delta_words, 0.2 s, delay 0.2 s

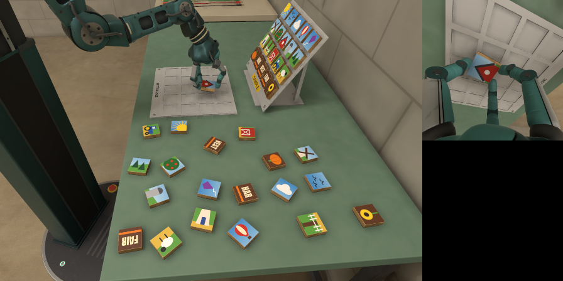R -22 504 811, -4 100 3, -100 -4 9, 44, tips 0 -51 153, 17 10 152, -17 10 152. Base. Camera 1378, 1 69 72, 100 -1 0

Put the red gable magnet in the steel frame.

R left 14 down 12 away 41 tipaway 1 ccw 9 close 15t500506499i498499499m502499499 B500500500
